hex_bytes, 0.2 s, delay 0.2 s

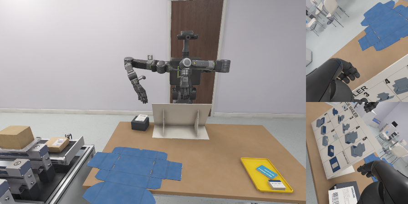R -100 511 1309, 5 100 -7, 57 -9 -82, 96, tips 15 -12 123, 21 106 124, 4 106 125, -13 107 122, -28 104 102. L 197 408 1110, 2 98 18, 10 -18 98, 49, tips 15 -16 125, 21 -79 126, 4 -81 125, -12 -80 122, -27 -82 109. Base. Camera 727, -1 37 93, 100 3 0

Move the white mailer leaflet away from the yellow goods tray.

80F8057F98008008000008008008008008008008008008008008008008008008007F38078028008008007C3800800800800800800800800800800800800800800800800800800
